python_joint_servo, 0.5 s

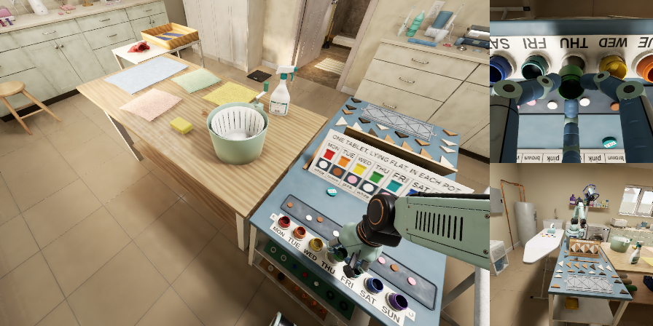R joints -18 11 128 -6 32 -34, 325 115 78, 0 0 -100, 54 84 -1, 26, tips 0 -22 146, 17 10 145, -18 10 145. Torso joints 202. Base. Camera 38 256 665, 51 38 -77, 60 -80 0
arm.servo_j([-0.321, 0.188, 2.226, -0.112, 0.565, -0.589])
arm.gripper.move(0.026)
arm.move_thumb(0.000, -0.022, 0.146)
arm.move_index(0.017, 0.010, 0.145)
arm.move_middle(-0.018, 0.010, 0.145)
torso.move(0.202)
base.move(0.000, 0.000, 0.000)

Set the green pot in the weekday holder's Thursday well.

arm.servo_j([-0.326, 0.220, 2.233, -0.106, 0.524, -0.587])
arm.gripper.move(0.011)
arm.move_thumb(0.000, -0.007, 0.139)
arm.move_index(-0.003, -0.001, 0.133)
arm.move_middle(0.002, 0.000, 0.134)
